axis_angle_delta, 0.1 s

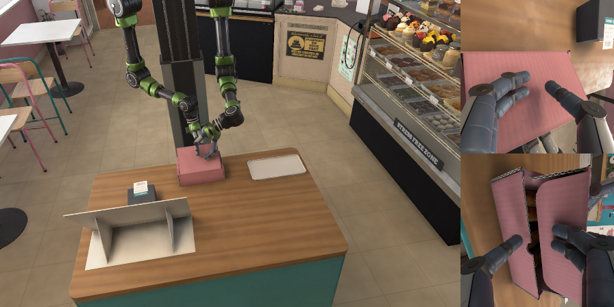R 440 39 94, 81 14 -57, 57 0 82, 38, tips 0 -29 146, 12 28 146, -12 26 146. L 537 39 138, 23 -47 -85, -12 -88 45, 20, tips 0 19 146, 12 -18 147, -12 -18 147. Base. Camera 1808 10 1123, -78 10 -62, 16 99 -4

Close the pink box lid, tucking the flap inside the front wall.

right position: -0.7 0.0 -1.9; rotation: 0.49 0.74 0.45 0.2; gripper: 3.9; thumb: 0.0 0.0 0.0; index: 0.0 0.0 0.0; middle: 0.0 0.2 0.1
left position: -0.8 0.0 -1.3; rotation: 0.16 0.99 0.04 0.2; gripper: 2.1; thumb: 0.0 0.0 0.0; index: 0.0 0.0 0.0; middle: 0.0 -0.1 0.0
base: 0.0 0.0 0.0
